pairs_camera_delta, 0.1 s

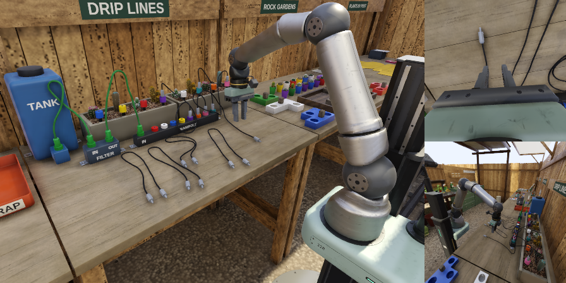R 109 -95 1041, 5 92 38, -82 26 -51, 29. Camera 495, 2 -88 -48

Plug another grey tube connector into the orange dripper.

position x=+34 y=+14 z=-5 rotation rx=-8.9 ry=+3.4 rz=-5.4
